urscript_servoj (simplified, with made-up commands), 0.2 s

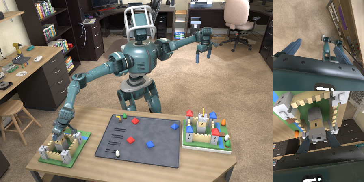R joints 106 81 -111 52 -113 96 -73, 291 -768 148, -37 -34 -86, 67 -74 0, 58. L joints 120 71 -88 111 -69 115 -135, 358 342 315, 0 0 -100, 0 -100 0, 110. Torso joints 414. Base. Camera 1262 -794 1006, -71 42 -57, 54 84 -5
right: servoj([1.8467, 1.4106, -1.9427, 0.9057, -1.9801, 1.6814, -1.2712])
right: rq_move(122)
left: servoj([2.0995, 1.2418, -1.5310, 1.9300, -1.2013, 2.0070, -2.3638])
left: rq_move(0)
set_torso([0.414])
set_base([0.000, 0.000, 0.0000])

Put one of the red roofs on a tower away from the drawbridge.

right: servoj([1.8692, 1.4116, -1.9323, 0.9070, -1.9996, 1.7060, -1.2832])
left: servoj([2.0992, 1.2426, -1.5311, 1.9305, -1.2016, 2.0067, -2.3641])
set_base([0.000, 0.000, 0.0001])
